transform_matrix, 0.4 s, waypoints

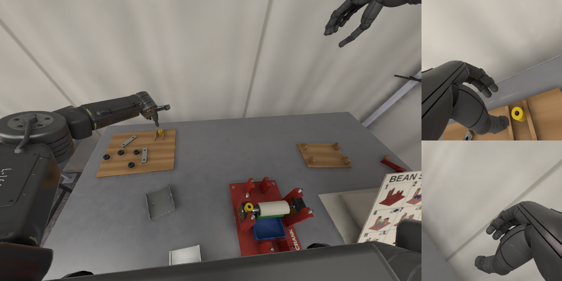R 531 -361 1227, 28 10 -96, 90 33 29, 35, tips 12 15 104, 18 63 105, 3 63 105, -11 64 102, -23 65 92. L 696 216 835, 0 0 -100, -94 -34 0, 37, tips 13 -14 105, 20 -64 105, 5 -64 105, -8 -34 56, -18 -33 50. Base. Camera 131 -8 1336, 64 -6 -77, -9 -100 0
right matrix: -0.345 0.897 0.277 0.531 0.939 0.330 0.099 -0.361 -0.003 0.294 -0.956 1.227; gripper: 0.035; thumb: 0.012 0.015 0.104; index: 0.018 0.063 0.105; middle: 0.003 0.063 0.105; ring: -0.011 0.064 0.102; little: -0.023 0.065 0.092
left matrix: 0.340 -0.941 -0.003 0.696 -0.941 -0.340 0.001 0.216 -0.002 0.002 -1.000 0.835; gripper: 0.037; thumb: 0.013 -0.014 0.105; index: 0.020 -0.064 0.105; middle: 0.005 -0.064 0.105; ring: -0.008 -0.034 0.056; little: -0.018 -0.033 0.050
base: 0.000 0.000 0.000

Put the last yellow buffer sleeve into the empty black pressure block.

right matrix: -0.345 0.897 0.277 0.531 0.939 0.330 0.099 -0.361 -0.003 0.294 -0.956 1.226
left matrix: 0.340 -0.940 0.004 0.696 -0.940 -0.340 0.001 0.215 0.000 -0.005 -1.000 0.767
